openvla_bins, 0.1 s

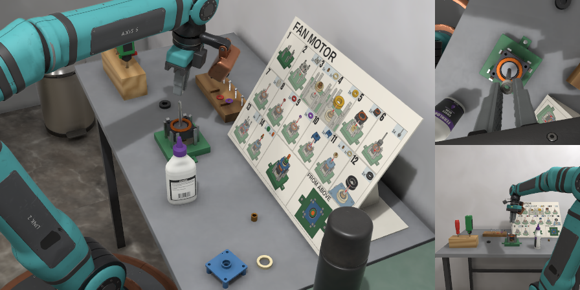R -86 -134 1312, -17 73 66, 36 -58 73, 14. Camera 889, 0 -78 -62

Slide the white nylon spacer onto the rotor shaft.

128 130 129 128 128 128 17
